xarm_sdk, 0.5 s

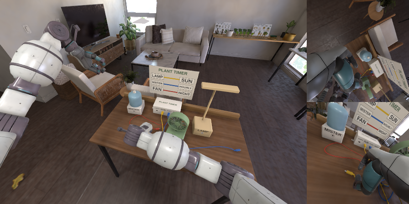R 573 94 43, 9 5 -99, 88 -47 6, 9, tips 24 37 133, 26 79 135, 9 54 93. L 762 331 433, -2 -92 -40, -27 -38 89, 9, tips 24 -37 134, 26 -80 135, 8 -54 93. Base. Camera 121 6 750, 75 5 -66, 7 -100 0
right.set_servo_cartesian([573.3, 93.9, 42.9, 176.5, -4.8, 62.3])
right.set_gripper_position(64)
right.move_thumb(24.2, 37.5, 132.8)
right.move_index(26.0, 79.3, 135.1)
right.move_middle(8.6, 54.3, 92.5)
left.set_servo_cartesian([762.5, 331.1, 433.1, 114.1, -13.7, -7.4])
left.set_gripper_position(65)
left.move_thumb(24.2, -37.4, 133.6)
left.move_index(26.3, -79.6, 135.3)
left.move_middle(8.5, -54.2, 92.8)
base.move(0.0, 0.0, 0.0)

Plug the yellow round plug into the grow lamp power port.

right.set_servo_cartesian([584.2, 99.1, 27.0, 176.5, -4.8, 62.1])
right.set_gripper_position(65)
right.move_thumb(24.1, 37.4, 132.8)
right.move_index(26.3, 79.5, 134.8)
right.move_middle(8.6, 54.2, 92.9)
left.set_servo_cartesian([762.5, 330.6, 432.9, 114.1, -13.7, -7.4])
left.set_gripper_position(62)
left.move_thumb(24.1, -37.3, 133.6)
left.move_index(26.2, -79.8, 135.4)
